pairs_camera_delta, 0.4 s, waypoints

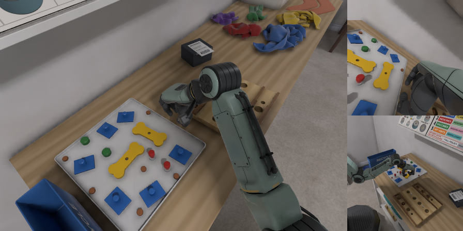R 7 10 623, 3 62 78, -68 -56 47, 12, tips 22 34 129, 24 78 131, 8 52 89, -13 48 80. Base. Camera 573, -3 -63 -78

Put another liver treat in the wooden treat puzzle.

position x=-47 y=+50 z=-37 rotation rx=-1.0 ry=-16.1 rz=-19.6 thumb thumb_x=+0 thumb_y=-1 thumb_z=+0 index index_x=+0 index_y=+0 index_z=-1 middle middle_x=+0 middle_y=+0 middle_z=+0 ring ring_x=+0 ring_y=+0 ring_z=+0 | base forward=+0 left=+0 turn_left=+0.0
